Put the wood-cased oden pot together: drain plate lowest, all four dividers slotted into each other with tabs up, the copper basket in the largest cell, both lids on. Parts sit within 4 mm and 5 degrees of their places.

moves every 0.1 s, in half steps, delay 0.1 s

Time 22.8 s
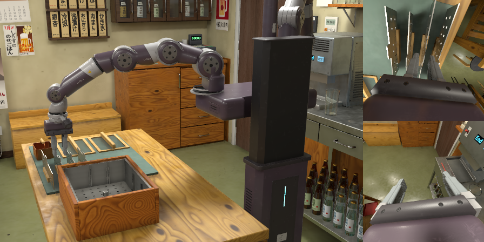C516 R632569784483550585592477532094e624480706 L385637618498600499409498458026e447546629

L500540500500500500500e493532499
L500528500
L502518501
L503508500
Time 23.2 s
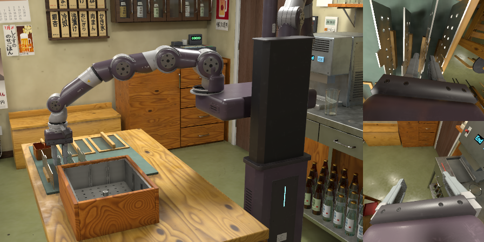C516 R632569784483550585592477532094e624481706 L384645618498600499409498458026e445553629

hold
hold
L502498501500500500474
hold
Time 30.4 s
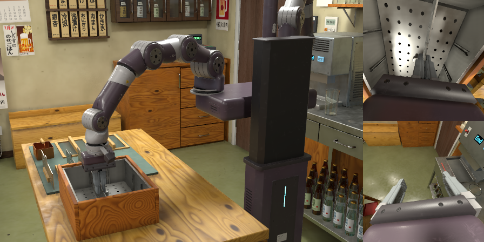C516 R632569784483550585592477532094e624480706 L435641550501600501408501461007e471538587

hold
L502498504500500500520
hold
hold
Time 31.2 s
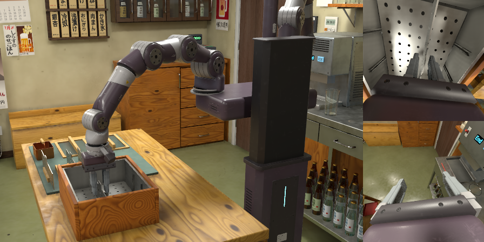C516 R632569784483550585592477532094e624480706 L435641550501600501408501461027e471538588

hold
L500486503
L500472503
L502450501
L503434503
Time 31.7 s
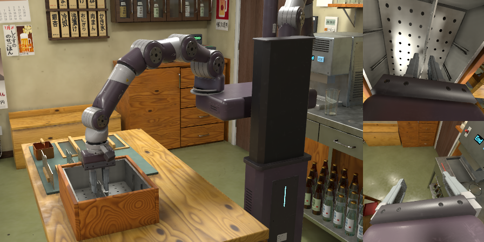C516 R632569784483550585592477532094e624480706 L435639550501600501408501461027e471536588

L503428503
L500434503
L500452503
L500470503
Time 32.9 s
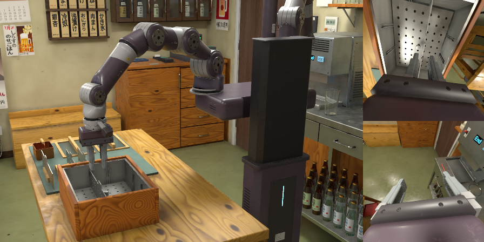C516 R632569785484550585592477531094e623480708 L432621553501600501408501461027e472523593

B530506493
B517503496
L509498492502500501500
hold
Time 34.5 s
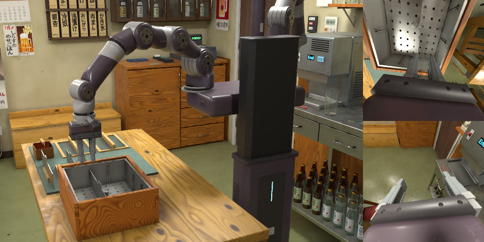C516 R627569794485550585593477530094e617480716 L421622567499600500407499463027e463523605

L435500545474498535500
L427498554469498544500
L417498572479498538500
L412498588495500525500
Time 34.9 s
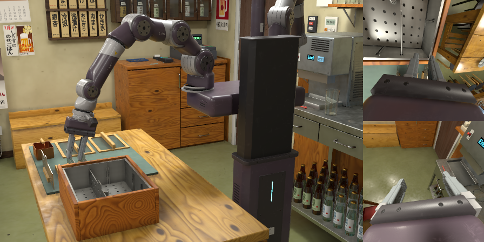C516 R627569794485550585593477530094e617480716 L407622577475595481412469464027e461517614

L408502596504500514500
L411506598509500508500
L418506603515500494500
L425506604518500481500
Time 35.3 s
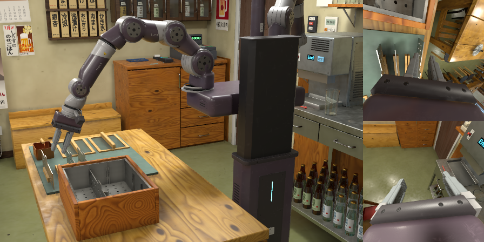C516 R627569794485550585593477530094e617480716 L388623597467593484415464463027e453519625

L437508596518498468500
L449512585516498464500
L465522562510498475500
L475530539505500488500
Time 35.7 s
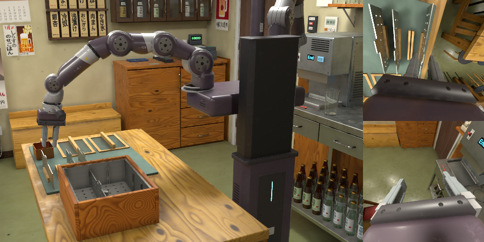C516 R627569794485550585593477530094e617480716 L376626616489599495410487459027e442532634

L486526520
L495518506
L499508502
hold
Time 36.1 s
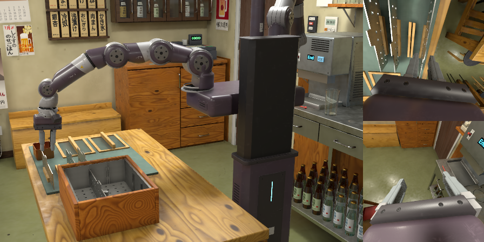C516 R627569794485550585593477530094e617480716 L373631619492600496410491458027e438543636

hold
hold
L503498500
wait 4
L500506500
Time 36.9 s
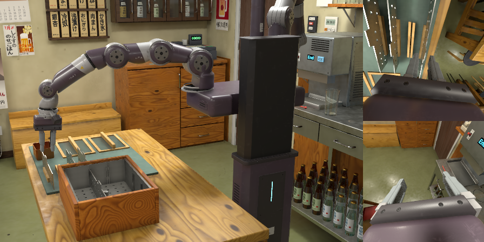C516 R627569794485550585593477530094e617480716 L373631619491600496410490458027e438544636

L500518500
L500534500
L497544500500500500500
L497544500
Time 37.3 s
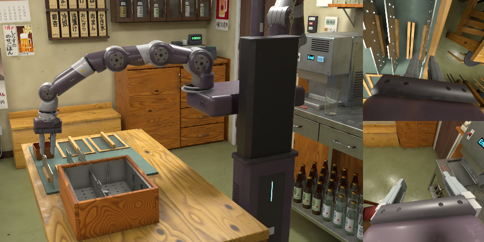C516 R627569794485550585593477530094e617480716 L372635619491600496410490458027e438548636

L497540500500500500500
L500528500
L501518498
L500506500
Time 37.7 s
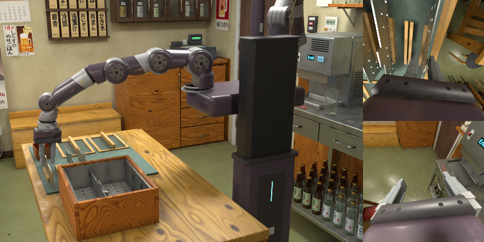C516 R627569794485550585593477530094e617480716 L372644619492600496409491458027e438558636

hold
hold
L501498498500500500474
hold
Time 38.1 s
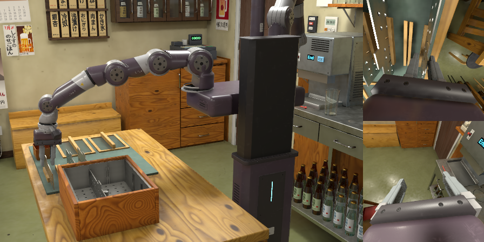C516 R627569794485550585593477530094e617480716 L372646619492600496409491458027e438560636

hold
hold
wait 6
L503488500
L504474501
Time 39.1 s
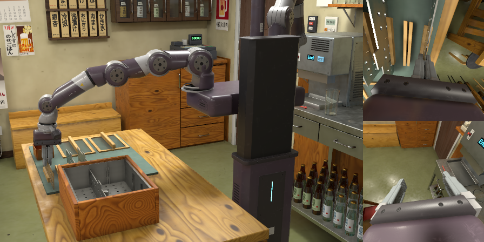C516 R627569794485550585593477530094e617480716 L372645619492600496410491458007e438561636

L504444501
L504414501499500504500
L507392498498496506500
L509380492498490506500
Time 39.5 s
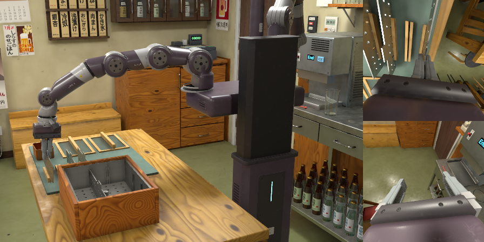C516 R627569794485550585593477530094e617481716 L372637619491600496410490458007e438549636

L524394473499468504500
L542418455502442501500
L554444444503428500500
L558464442503426500500
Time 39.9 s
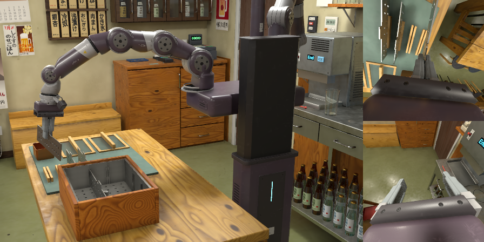C516 R627569794485550585593477530094e617480716 L376616614489599493422487439007e443528635

L560480443503426500500
L560486443504426498500
L560490443504426498500
L561494444503426500500
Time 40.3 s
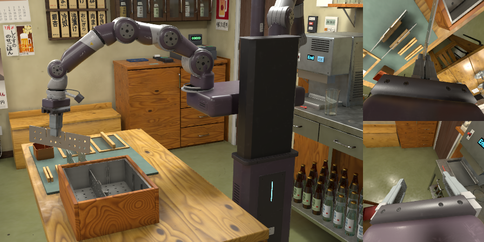C516 R627569794485550585593477530094e617480716 L388611602494599490465489407007e449520629

L564494444503426500500
L564492444503428500500
L564494447504428501500
L564494447503428503500
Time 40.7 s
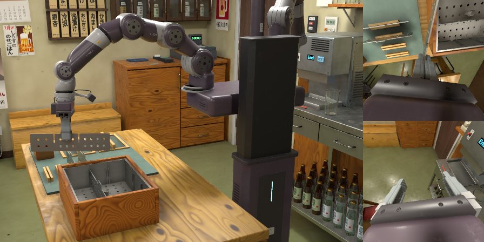C516 R627569794485550585593477530094e617480716 L401611590499600491519491402007e454516623

L566494448502428501500
L569494448502426501500
L566494451503428503500
L569494453502428504500
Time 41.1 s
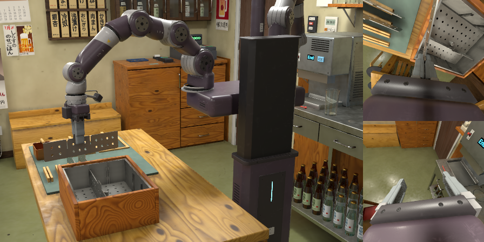C516 R627569794485550585593477530094e617480716 L415610579502600493566494426007e461514616

L571494452500428503500
L572494453500428503500
L571494455500426503500
L570494459500428503500
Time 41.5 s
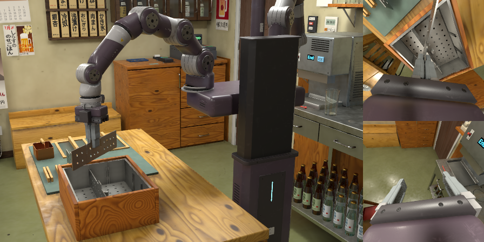C516 R627569794485550585593477530094e617480716 L429610568502600495595497470007e469511610

L566496461500432503500
L559496466499440502500
L550500474499452502500
L538504482499464502500
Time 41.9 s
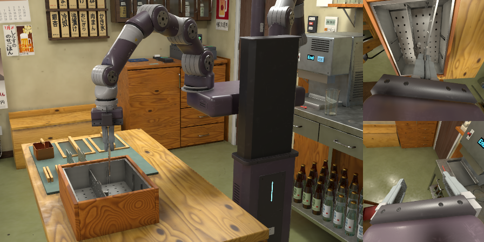C516 R627569793485550585593477530094e617480716 L443610559502600496598499520007e476509605

L525508489499476502500
L514510496497486500500
L506506499498494499500
hold
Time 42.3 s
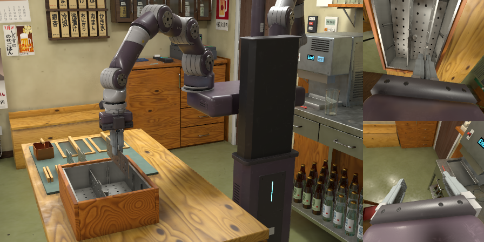C516 R627569793485550585593477530094e617480716 L449612556502600495592500539007e479510603

hold
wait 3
L501496506
hold
L499496504
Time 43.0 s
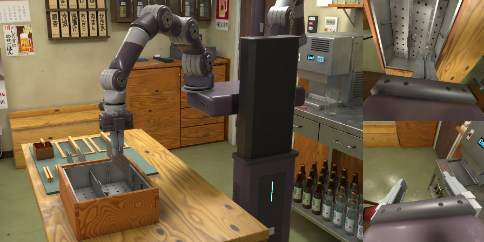C516 R627569793485550585593477530094e617480716 L449612556502600495592500539007e478510603

hold
hold
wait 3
L500506503
L500516503502500501500
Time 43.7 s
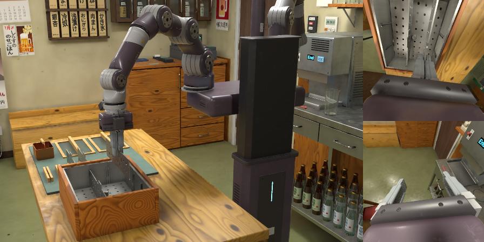C516 R627569794485550585593477530094e617480716 L449612556502600495592500539007e478510603

L502526501
L500530500501500498500
L500526503
L499518504500500500500
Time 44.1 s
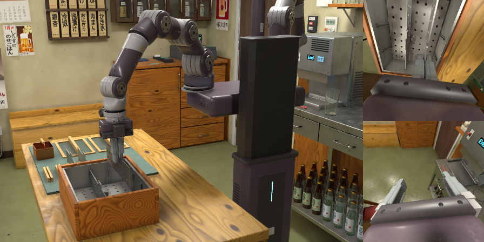C516 R627569793485550585593477530094e617480716 L449618556503600497592499539007e477514601

L499510507
L498504509502500501500
L499506507503500503500
L502510501506500502500
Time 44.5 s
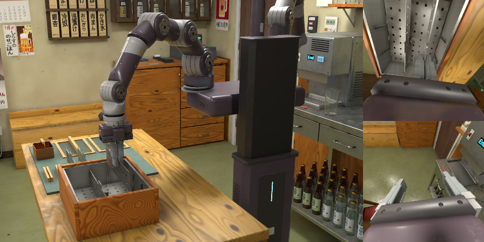C516 R627569794485550585593477530094e617480716 L448621557502600497592499539007e476516600

L502514501506500502500
L502514501503500503500
L502512501
L502510501
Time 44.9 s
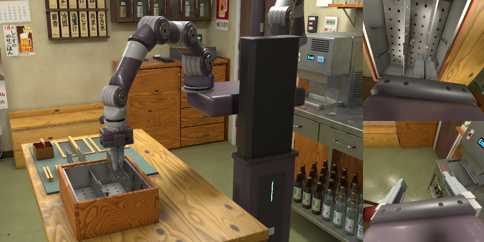C516 R627569793485550585593477530094e617480716 L448625557501600501592499539007e476519599

L502504501
hold
L502496501
hold
L502498501
L500508503
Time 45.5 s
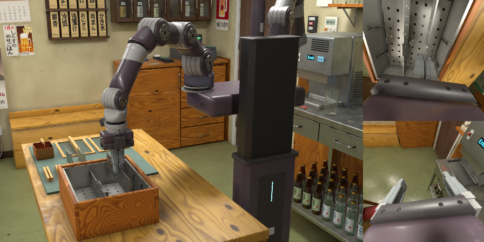C516 R627569793485550585593477530094e617480716 L448626557501600500592499539007e476520598

L500520503
L500536503
L502550501
L502550501
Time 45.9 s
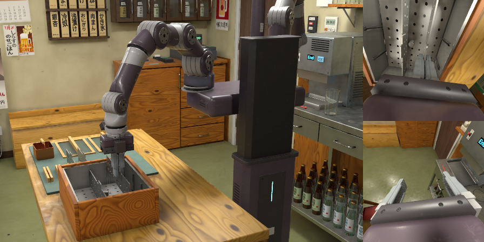C516 R627569794485550585593477530094e617480716 L448631557501600501592499539007e475523597

L500540503
L500526503
L502514504
hold
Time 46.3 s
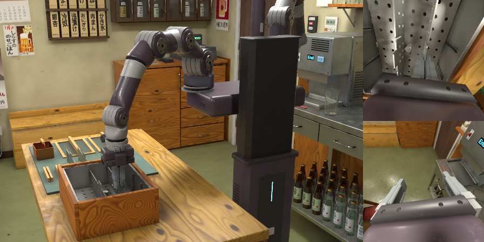C516 R627569793485550585593477530094e617480716 L448640557501600501592499539007e474531595

hold
L502498501
hold
L500500503498500499520
hold
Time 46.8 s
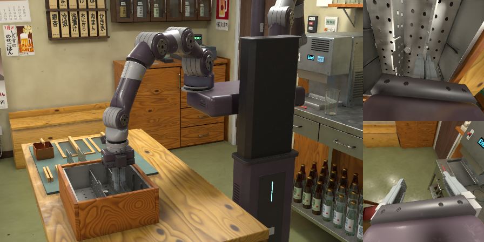C516 R627569794485550585593477530094e617480716 L449641557500600501592499540007e474531594

hold
hold
hold
hold
L502484501
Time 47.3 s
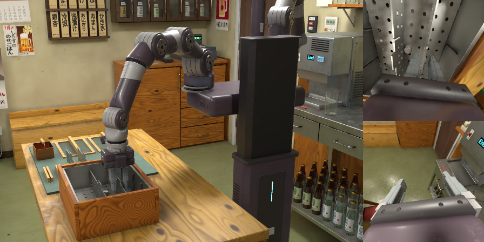C516 R627569794485550585593477530094e617480716 L448641557501600500592499540027e474531595

L499470504
L492446509
L480428518497500503500
Re498500499 L453422539487500513500e492420545
